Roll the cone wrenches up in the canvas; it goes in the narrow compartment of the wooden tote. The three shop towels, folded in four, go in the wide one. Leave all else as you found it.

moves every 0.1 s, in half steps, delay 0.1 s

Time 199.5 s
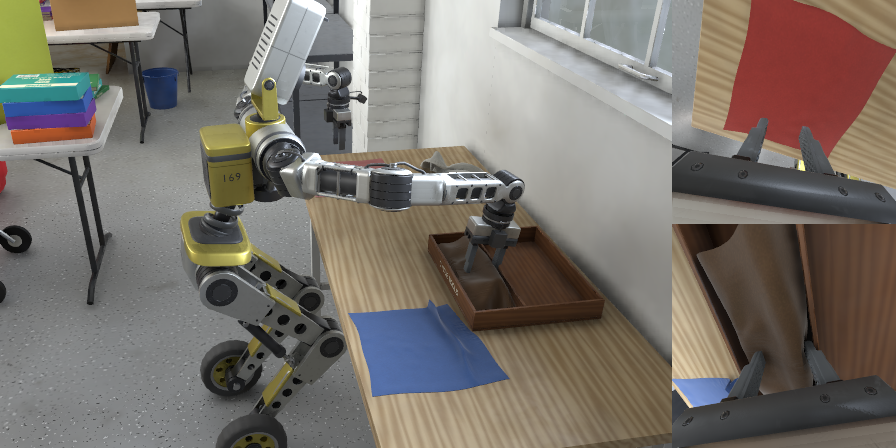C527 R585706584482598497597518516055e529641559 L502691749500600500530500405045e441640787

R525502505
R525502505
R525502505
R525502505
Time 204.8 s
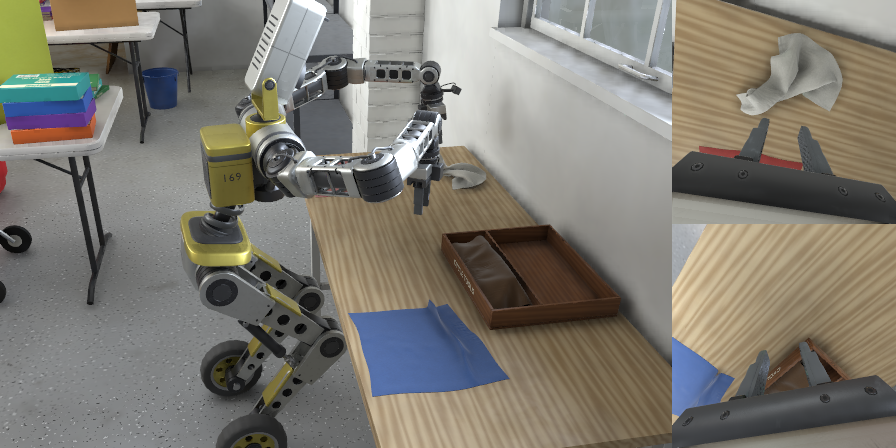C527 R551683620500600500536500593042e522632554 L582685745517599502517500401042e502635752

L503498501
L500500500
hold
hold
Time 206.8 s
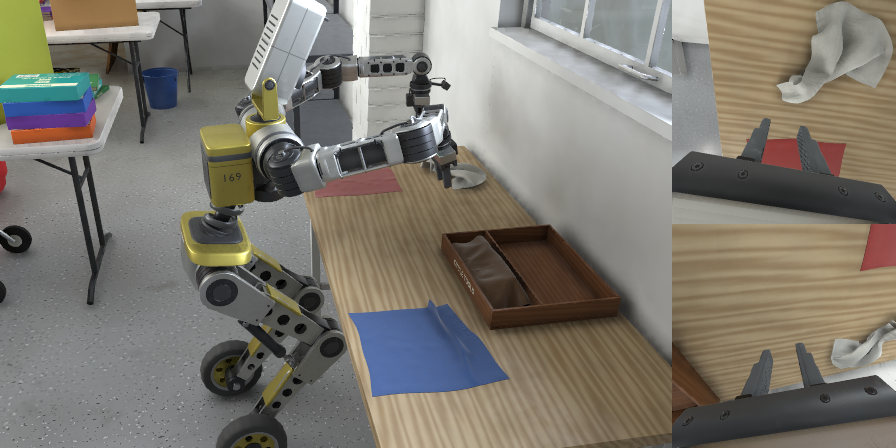C527 R578692683523595523465486593033e545631601 L566685767502600500501500400039e493635763

R532522576504476486497 L488502516499502504500
R531524574504478484500 L493500511499502503497
R530526570504478484500 L497500505
R529528568502478485500 L499500503
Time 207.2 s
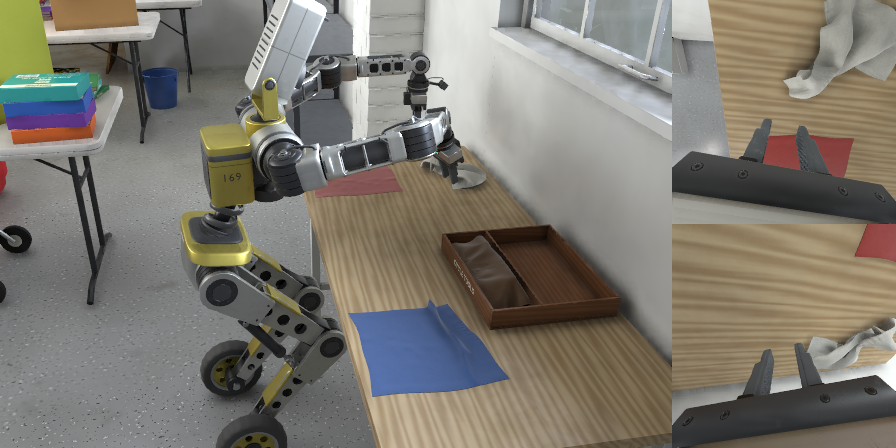C527 R584697699529591529449489585030e546637615 L565685770500600500499500400036e493636763

R529528568502480485500
R528528569501480483500
R527530567501480483497
R529530566501480483500
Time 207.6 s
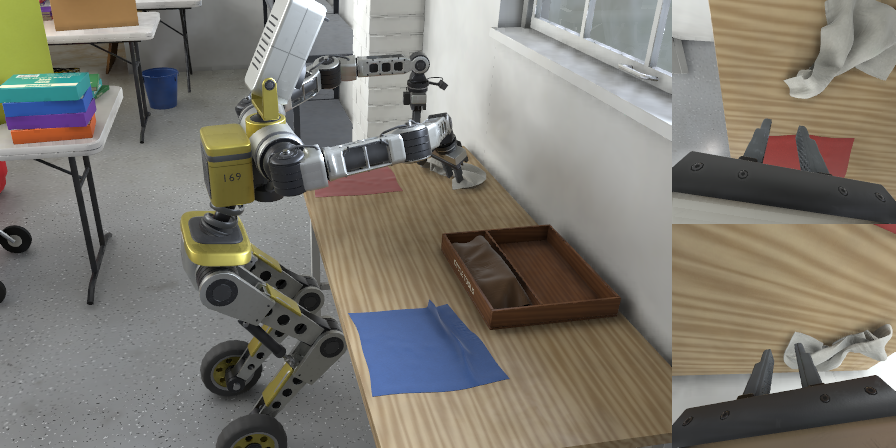C527 R590704713534588534435495576028e544644628 L565685770500600500499500400036e493636763

R526528563502482485500
R516516539501488489500
R506506513
hold
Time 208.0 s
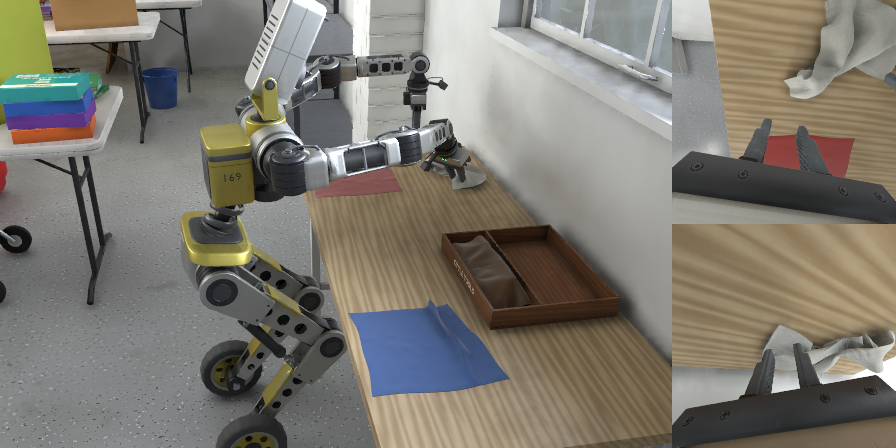C527 R594707722537585538428500570027e542650637 L565685770500600500499500400036e493636763

hold
hold
hold
R504510505500498500500
R508522512500496500500
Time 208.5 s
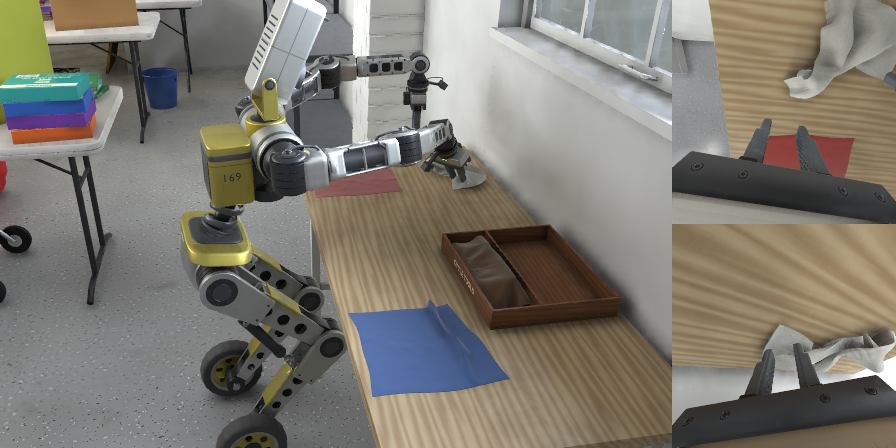C527 R594707722537585538428500570027e542650638 L565685770500600500499500400036e493636763

R509528514500496500500 L500500500
R506524513500496500500
R504516507
R501512504
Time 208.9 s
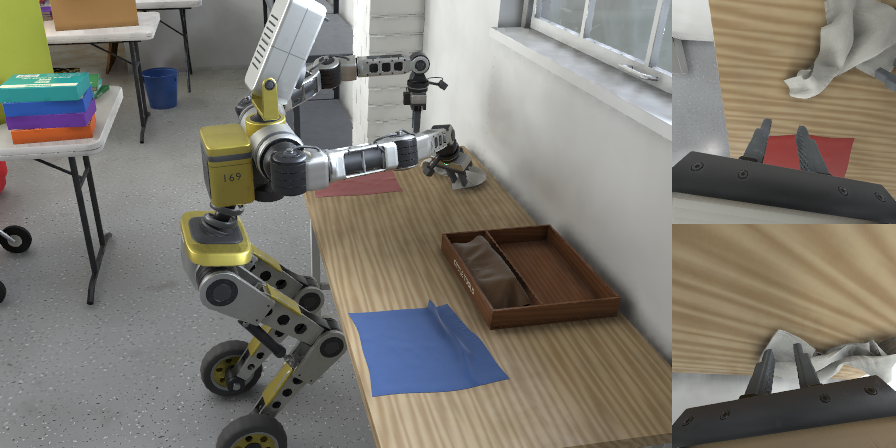C527 R596713725536585539426500567027e539655642 L565685770500600500499500400036e493636763

R503508501
R500508500
R500506500
hold
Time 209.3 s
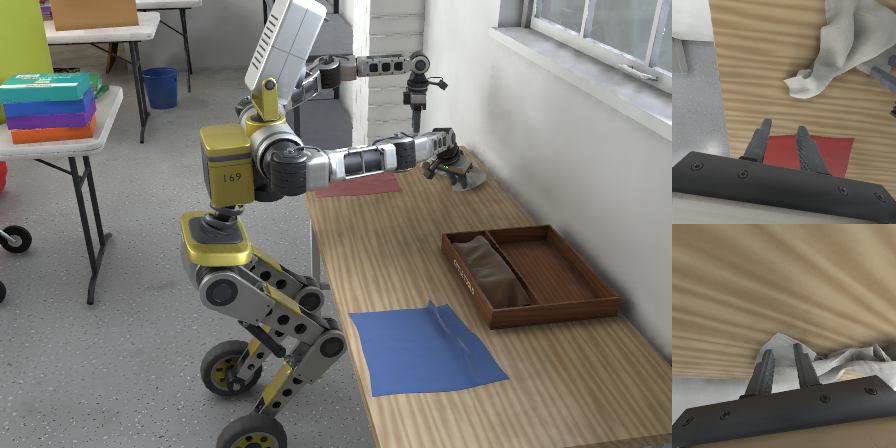C527 R596714725536585539426500568027e539656642 L565685770500600500499500400036e493635763

hold
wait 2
R500504500500500500493
hold
hold
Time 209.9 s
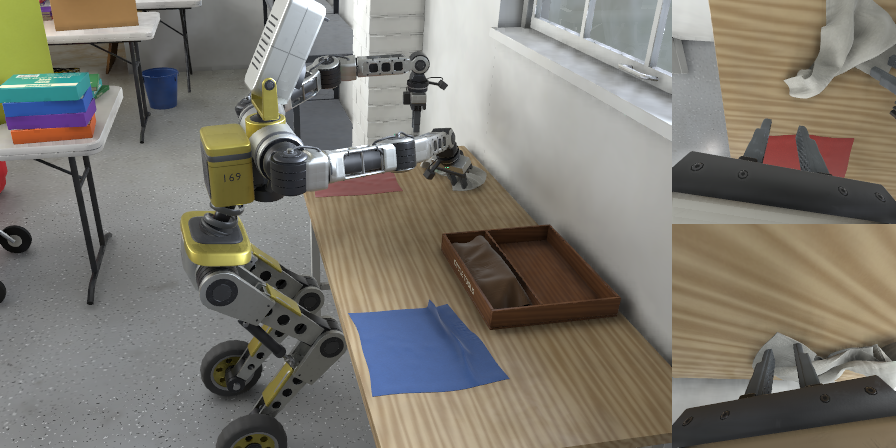C527 R596714725536584540426500567020e539656642 L565685770500600500499500400036e493636763

hold
R499504498498500501495
hold
hold
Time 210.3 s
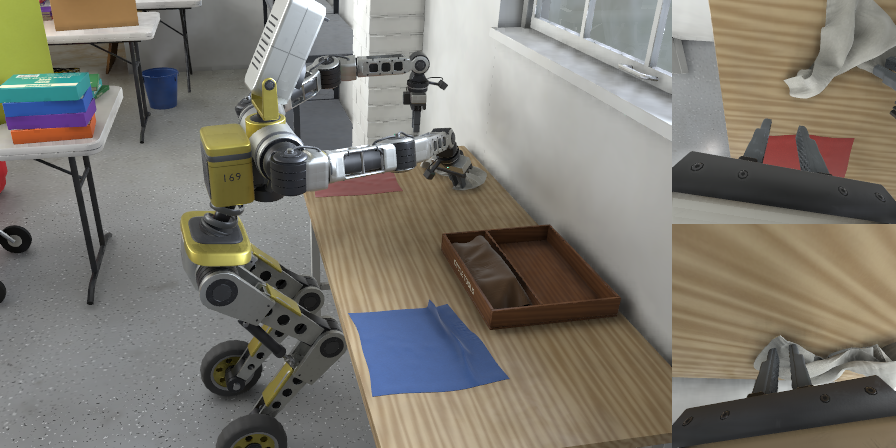C527 R596714725536585539426500567015e539656642 L564685770500600500499500400036e493636763

R500504500501500502494
hold
hold
hold
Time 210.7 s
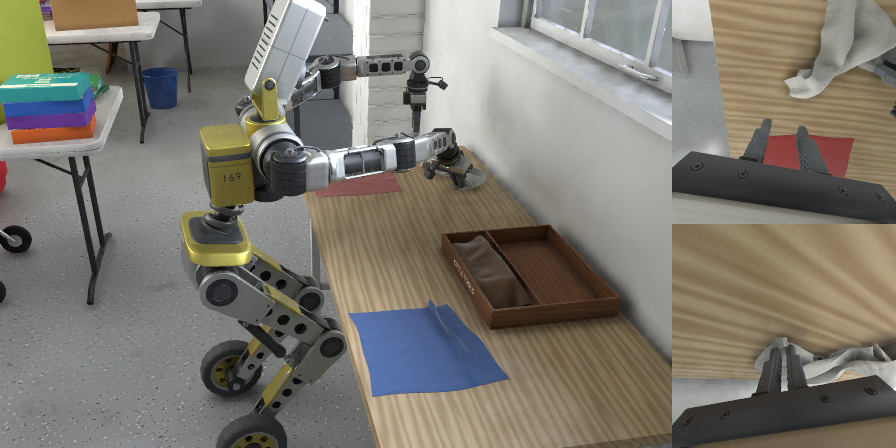C527 R596714725536585540426500567009e539656642 L565685770500600500499500400036e493636763

R497504499498500501497
hold
R498504501500500500505
R500504500
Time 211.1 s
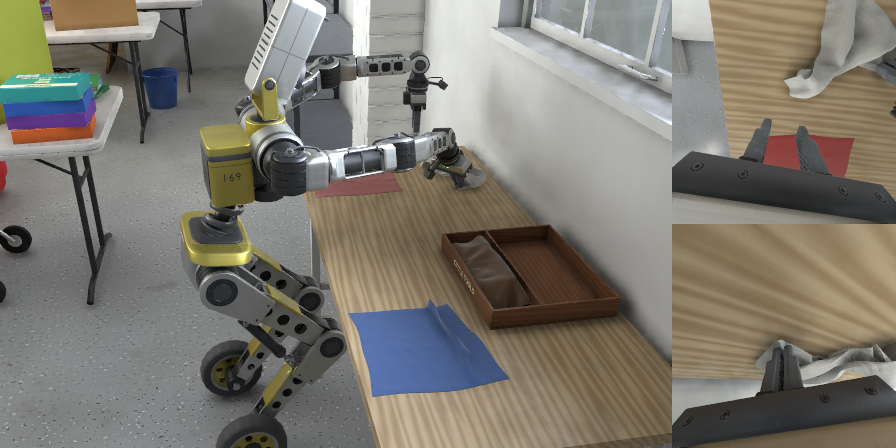C527 R596714725536585539426500567005e539656642 L565685770500600500499500400036e493636763

R500504500500500500495
hold
hold
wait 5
R496492489
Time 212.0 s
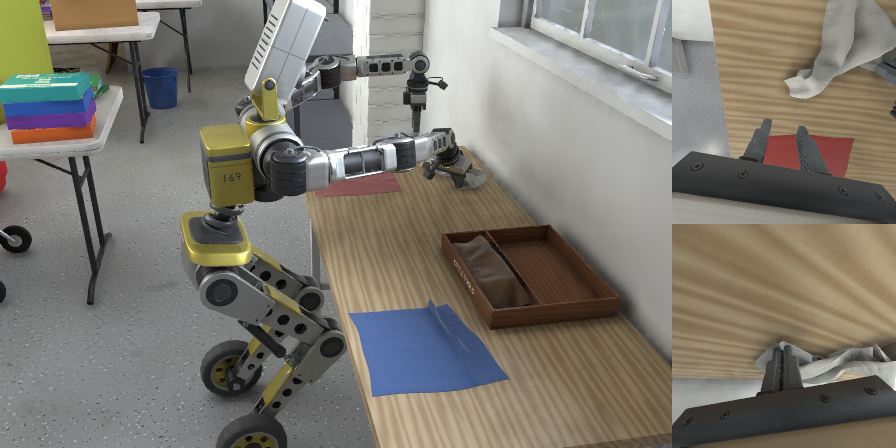C527 R596714725536584540426500567002e539656642 L565685770500600500499500400036e493636763

R490480476
R491472469 L499500498
R489472470499502503500 L499500496
R489478464500504506500 L498500492
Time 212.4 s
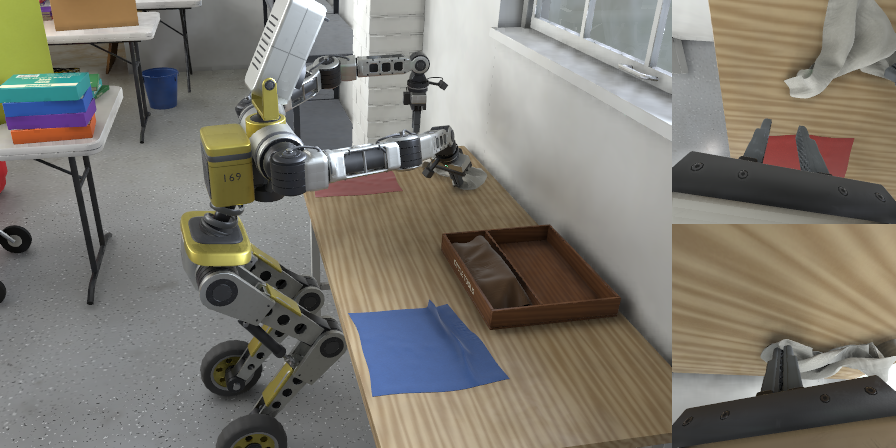C527 R594710720536584540426500567002e543650634 L564685769500600500499500400036e492636764

R486484456500506508500 L498500486
R486492448500510513500 L497500478
R484494442498512515500 L496500474
R484498440499514517500 L496500472
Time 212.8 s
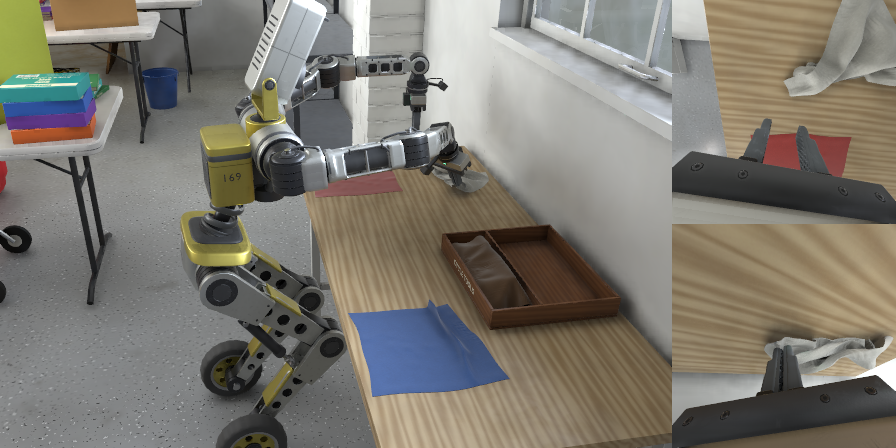C527 R591707710532587537430495572002e546646623 L564685766500600500499500400036e492635764

R483498438499514517500 L495500470
R484498440499514517500e505486448 L495500470
R485498438499514517500e503484449 L495500470
R485498438499514517500 L495500470
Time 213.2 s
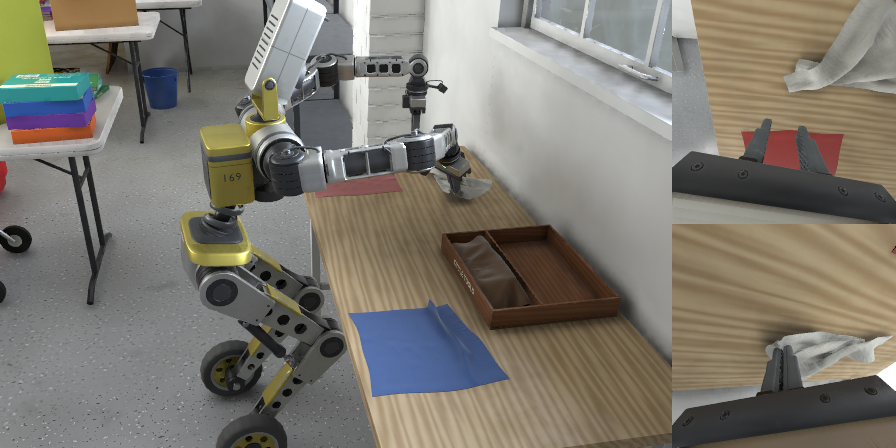C527 R588707697525591534439487578002e547643611 L563685760500600500499500400036e491634765

R486498440499514517500 L495500470500500500497e499490498
R484500440496514516500 L495500470e499488496
R484498440496514516500 L495500470
R483498438496514516500 L495500470
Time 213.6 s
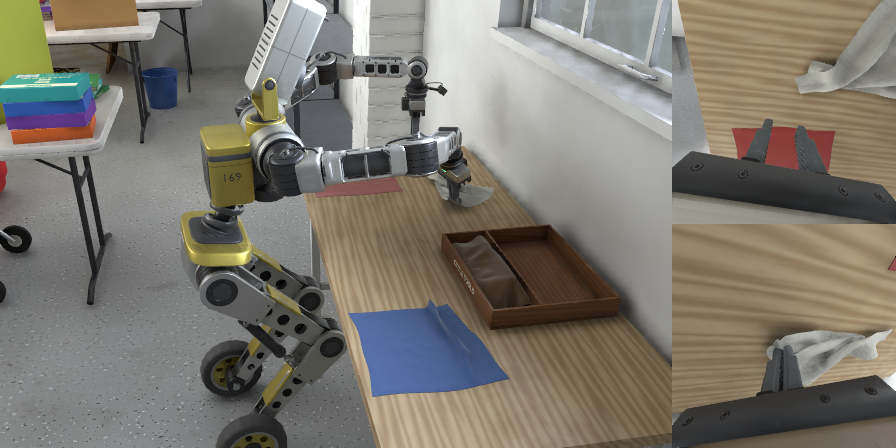C527 R584706684518594530450482584002e547642601 L562685753500600500499500400033e490632765

R483498438496514516500 L495498470
R486498440496516516500 L495498470
R486498440496516516500 L495500470
R484498440496514516500 L494502468
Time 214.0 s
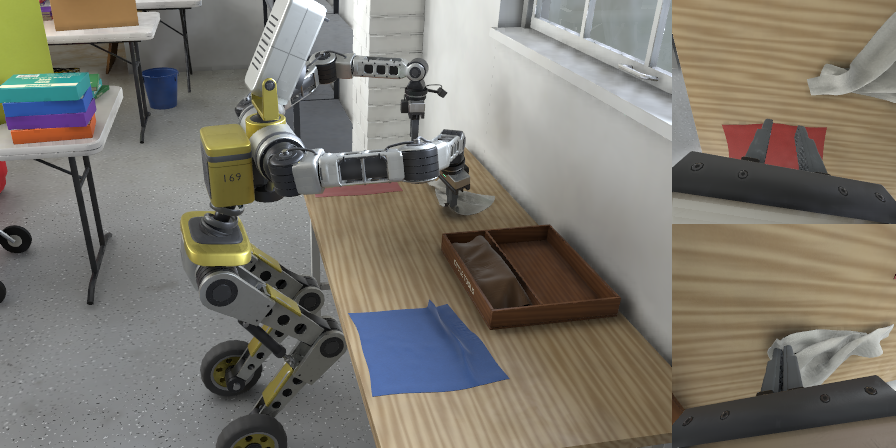C527 R581706671510596527462479590002e545641590 L561685747500600500499500400033e490632764

R483498438496514514500 L495500470
R485498438494516514500e485490457 L495500470
R485498438494516514500 L495500470500500500497
R484498440494516514500 L495500470
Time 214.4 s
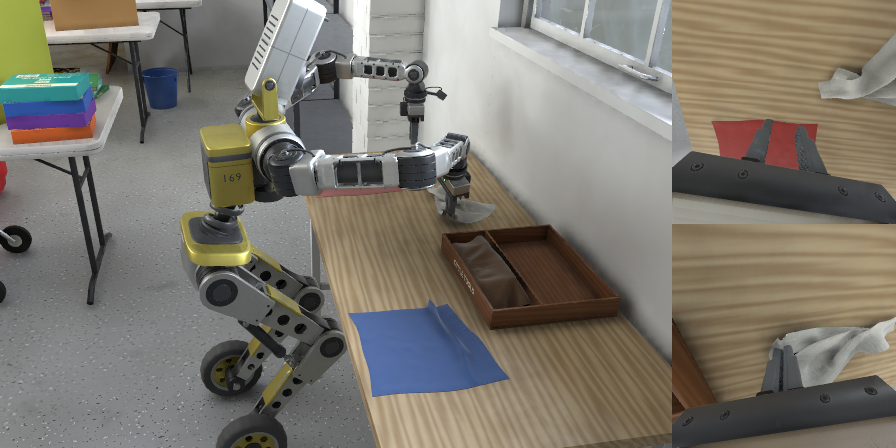C527 R577705658503597523474478594002e542640581 L559685740501600500499500400033e491631763

R485498444496514514500 L496500472
R491500465497508509500 L497500484
R496500487
hold
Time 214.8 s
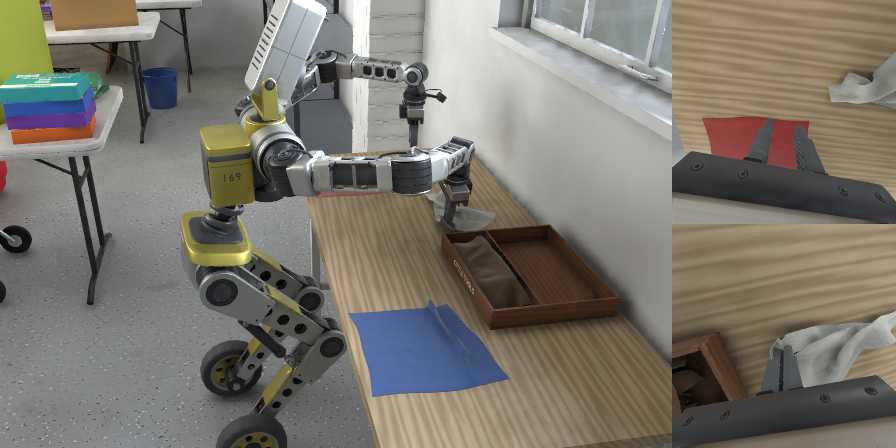C527 R575705648497598521484479596002e540640576 L559685736501600500499500400030e491631763

L500500500
hold
hold
R474502491498506501500 L496502480500506500500
R446502481494510500500 L491504459500510500500
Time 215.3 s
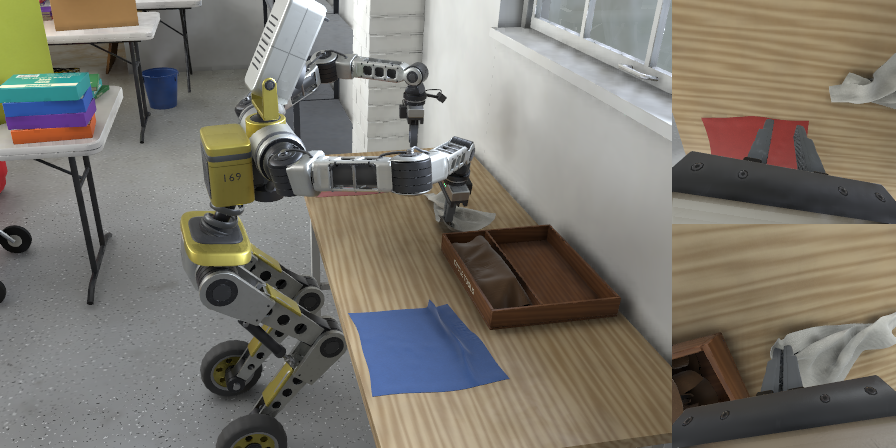C527 R574705648497598520484479597002e539640575 L559685736501600500499500400030e492631763

R434502476492510500500 L490502449500512500500
R434502476492510500500 L491502450500512500500e510490484
R434502476492510502500e482488476 L491504450500512500500
R436500476492512502500 L490502449500512500500
